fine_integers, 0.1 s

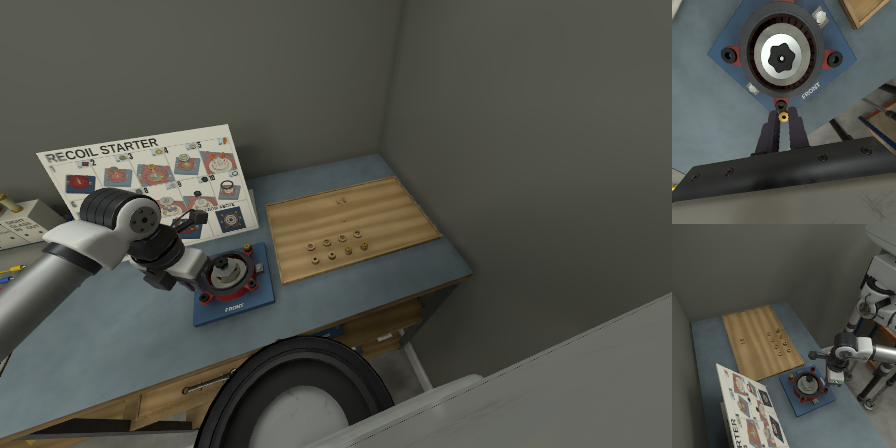R 548 179 111, 1 -1 -100, -50 -87 0, 13. Base. Camera 243 -25 574, 61 -21 -76, -32 -95 0
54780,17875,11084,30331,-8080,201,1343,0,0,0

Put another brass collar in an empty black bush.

54655,18754,9684,30399,-8069,222,41,10,4,0
